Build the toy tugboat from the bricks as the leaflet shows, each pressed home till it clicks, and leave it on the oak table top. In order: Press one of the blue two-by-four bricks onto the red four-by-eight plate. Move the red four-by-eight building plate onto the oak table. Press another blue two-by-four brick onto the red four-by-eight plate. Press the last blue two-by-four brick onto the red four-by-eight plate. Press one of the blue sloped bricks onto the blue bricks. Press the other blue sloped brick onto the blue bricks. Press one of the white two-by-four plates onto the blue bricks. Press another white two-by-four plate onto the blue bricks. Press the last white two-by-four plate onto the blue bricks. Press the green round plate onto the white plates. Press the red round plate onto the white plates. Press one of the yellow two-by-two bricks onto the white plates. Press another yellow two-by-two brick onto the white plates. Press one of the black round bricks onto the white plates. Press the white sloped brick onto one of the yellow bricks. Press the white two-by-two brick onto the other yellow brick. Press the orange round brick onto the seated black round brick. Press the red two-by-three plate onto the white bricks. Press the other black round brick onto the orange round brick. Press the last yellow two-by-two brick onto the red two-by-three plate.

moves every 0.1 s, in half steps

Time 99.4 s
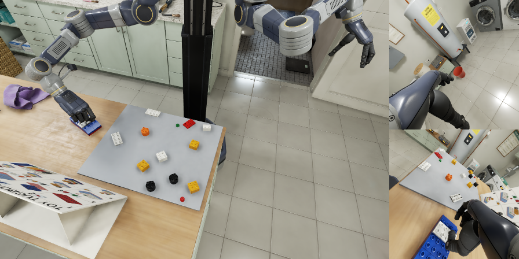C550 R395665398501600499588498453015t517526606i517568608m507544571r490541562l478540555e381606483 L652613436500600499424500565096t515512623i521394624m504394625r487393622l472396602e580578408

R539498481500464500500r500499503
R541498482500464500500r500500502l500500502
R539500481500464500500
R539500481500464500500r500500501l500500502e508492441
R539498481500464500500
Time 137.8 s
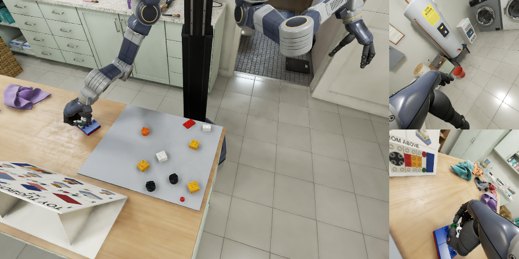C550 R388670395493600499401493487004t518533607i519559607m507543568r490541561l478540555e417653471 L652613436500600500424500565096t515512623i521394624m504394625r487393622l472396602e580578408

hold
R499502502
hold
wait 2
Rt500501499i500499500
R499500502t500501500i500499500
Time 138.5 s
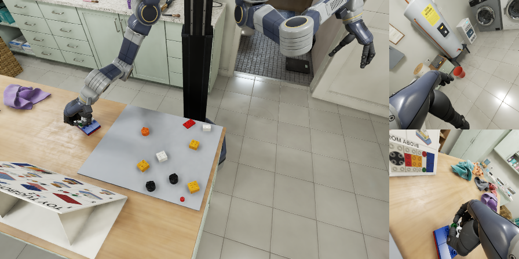C550 R388670395493600500401493487004t518533607i519559607m507543568r490541561l478540555e417653471 L652613436500600500424500565096t515512623i521394624m504394625r487393622l472396602e580578408

Rt500498500i500502500
Rt500497500i500503500
hold
Rt499500500i499502500m500500502r500500502l500500502
Rm500500504r500499503l501499503
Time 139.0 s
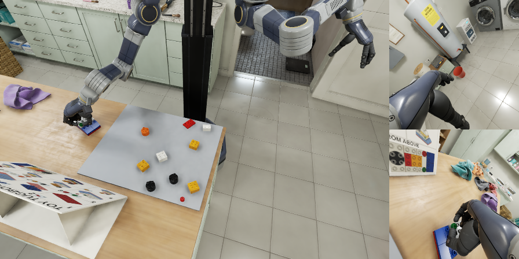C550 R388670395493600500401493487007t518530607i518562607m507543570r490541562l478540556e417653471 L652613436500600500424500565096t515512623i521394624m504394625r487393622l472396602e580578408

Ri499501500m500500504
R499498502r500500502l500499502
R499496502m500500502r500500502
R499488502l500500501
R501480503
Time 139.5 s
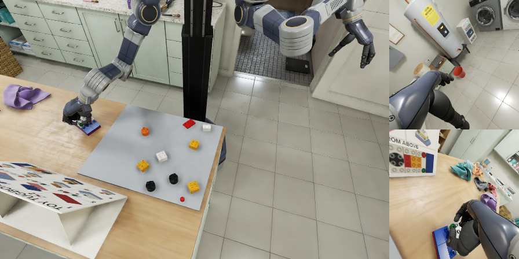C550 R388669395493600500401493487007t518531607i518563608m507543574r491540565l478539559e417653471 L652613436500600500424500565096t515512623i521394624m504394625r487393622l472396602e580578408

R502480501
hold
hold
hold
R502500505499500497500t500505499i501495500
R506502507500500496500
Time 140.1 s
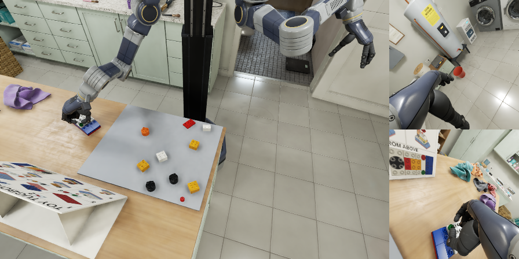C550 R388667395494600499401494487006t518532607i518562608m507543574r491540566l479539559e416652470 L652613436500600500424500565096t515512623i521394624m504394625r487393622l472396602e580578408

R508502507500502496500t500504500i501495500
R509502505501500496500i500497500
R507504505501500498500t500501500
R503506503t500502500
R499512502t500499499i500499499
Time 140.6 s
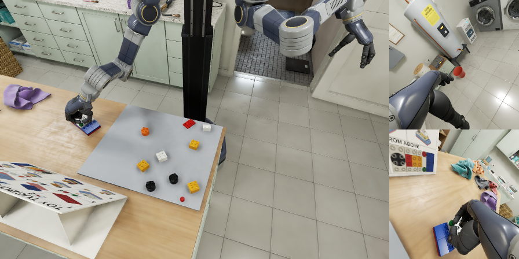C550 R390668396497600500401497488000t518536606i519557608m507543574r491540566l479539559e417653470 L652613436500600500424500565096t515512623i521394624m504394625r487393622l472396602e580578408

R499514502t500500499i500497499m500500498r500500498l500500499
R501518503m500500497r500500497l500500497
R501520503m500500497
R504520501m500500497r499500497
Rr499501498l501501498
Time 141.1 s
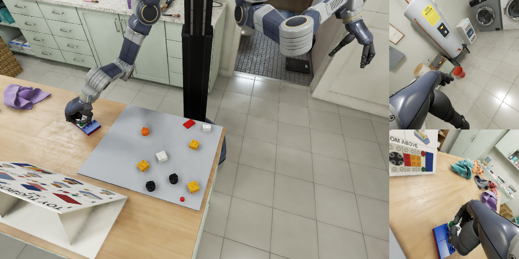C550 R389669396496600499401495488000t518537605i520553603m507543570r490540562l478539556e418654471 L653613436500600499424500565096t515512623i521394624m504394625r487393622l472396602e579578408

R506510500m500501498
R506502502
R504496501
R504492501t500501500
hold
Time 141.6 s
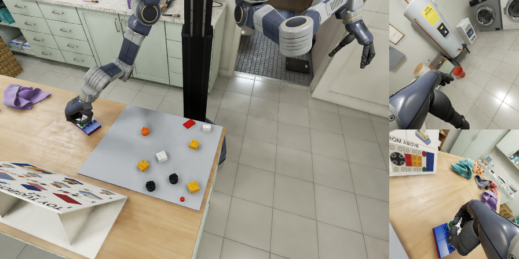C550 R390668396497600500401497488000t518537605i519554606m507544568r490541561l479540555e417653470 L652613435500600500424500565096t515512623i521394624m504394625r487393622l472396602e579578408

R499496502t500501501i499503502m499500503r500500502l500499502
hold
Ri500502501r500500502
Rm500500502r500500502l500500502
Rm500500502r500500502
Rm500500502r500500502l500500502
R501498503m500500502
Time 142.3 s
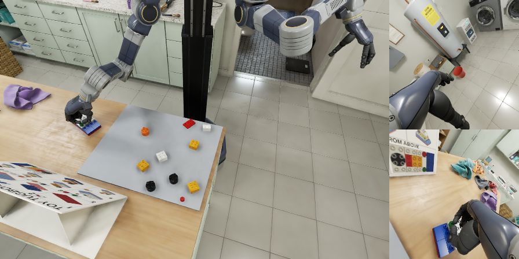C550 R390668396497600500401497488000t518538606i519556608m506544573r490541565l478539559e417653470 L652613436500600500424500565096t515512623i521394624m504394625r487393622l472396602e580578408

R501496503r500499501
R501496503
R501500503
R501504503e495496502
R499508502
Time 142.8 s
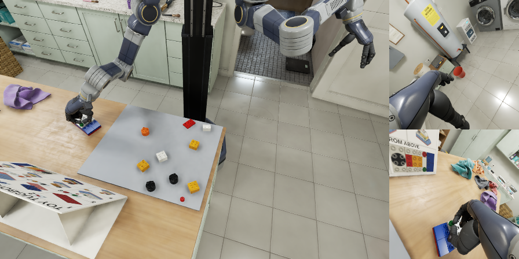C550 R390668396497600500401497488000t518538606i519556608m506544574r490540566l478539559e417653470 L652613436500600500424500565096t515512623i521394624m504394625r487393622l472396602e580578408

R499514502
R501520503
R501524503i499501502
R504524501i499501502
Ri499502505
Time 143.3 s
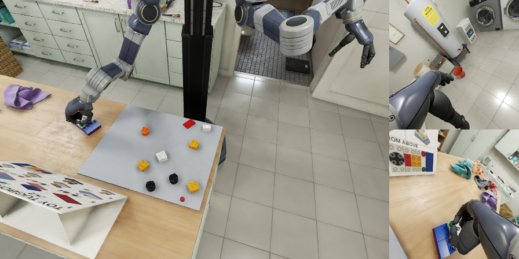C550 R390669396495600498401495488000t518538606i519554604m506544574r490540566l478539559e418653471 L653613436500600499424500565096t515512623i521394624m504394625r487393622l472396602e579578408

R506516502i498503506
R506508502
R506500502i498504506
R504496501
R501494503i499503504
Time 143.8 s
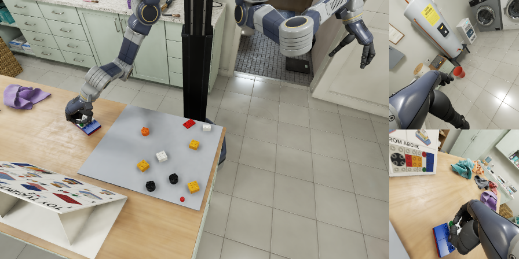C550 R390668396496600499401496488000t518538606i519556608m506544574r490540566l478539559e417653470 L652614436500600500424500565096t515512623i521394624m504394625r487393622l472396602e579578408

Ri499503503
hold
hold
hold
hold
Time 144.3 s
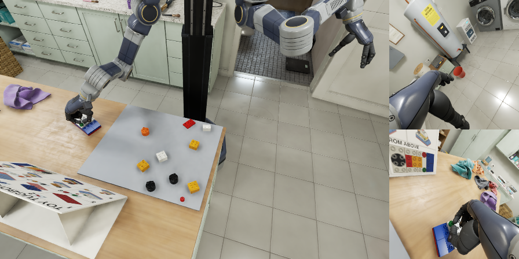C550 R390668396497600500401497488000t518538606i518558610m506544574r490540566l478539559e417653470 L652613436500600500424500565096t515512623i521394624m504394625r487393622l472396602e580578408

R497500501t500492500i498509499
R496498500i498511499
R494498500499500502500i499508498
R494496500i500500498
R494496500499500502500t500499500
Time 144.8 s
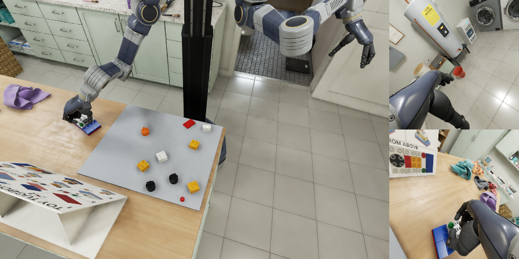C550 R389667396496600500401496488011t518530606i517567608m506544574r490540566l478539559e416652470 L652613436500600500424500565096t515512623i521394624m504394625r487393622l472396602e580578408

R494496500499500502500
R496496500499500502500
R496498500499500502500i500499500
R496506500499500502500
R497512501
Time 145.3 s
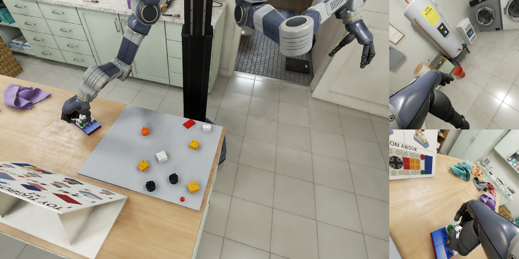C550 R388667395494600499401494488010t518529606i517565608m506544574r490540566l478539559e416652470 L652613436500600500424500565096t515512623i521394624m504394625r487393622l472396602e580578408

R501514503
R501510503
R499506502
R499504502
hold
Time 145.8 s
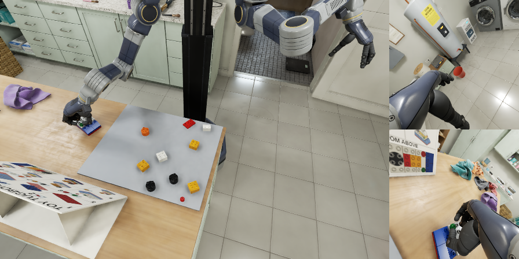C550 R388670395494600499401494488010t518529606i517565608m506544574r490540566l478539559e417653471 L652613436500600500424500565096t515512623i521394624m504394625r487393622l472396602e580578408

hold
hold
Rt500504500i501495500
hold
R499500502t500504500i501495500
Ri500495500
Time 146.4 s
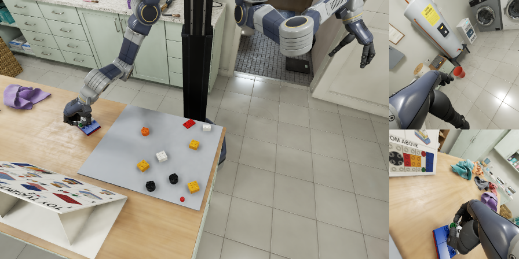C550 R388670395494600499401494488004t518533606i519560608m506544574r490540566l478539559e417653471 L652613436500600500424500565096t515512623i521394624m504394625r487393622l472396602e580578408

Rt500502500i500495500
Rt500498499i500499499
Rt500500498i500498498m500500498r500500498l501500499
Rm500500497r500500497l501500498
Rt500502499i500497499m500500497l501500497
Rm500500497r500501497
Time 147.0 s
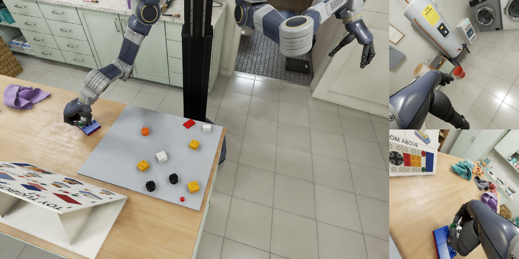C550 R388670395494600499401494488004t517532606i518558608m506544571r490540563l479539557e417653471 L652613436500600500424500565096t515512623i521394624m504394625r487393622l472396602e580578408

Rm500500497l500501498
hold
Rt500502499
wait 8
R499498502
R499494502
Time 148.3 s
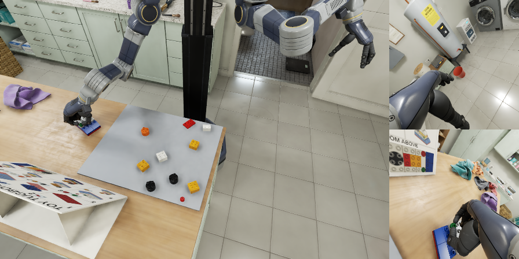C550 R388670396494600499401494488004t517533606i518559608m506544568r490541561l479540555e417653471 L652613436500600500424500565096t515512623i521394624m504394625r487393622l472396602e580578408

R499492502
R499492502
hold
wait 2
R499498502
R497498503
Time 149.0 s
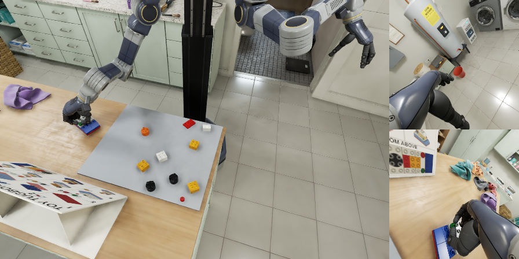C550 R388669396494600499401494488004t518533606i518559608m506544568r490541561l479540555e417653471 L652613436500600500424500565096t515512623i521394624m504394625r487393622l472396602e580578408

hold
hold
hold
R499502502
hold
R501502503
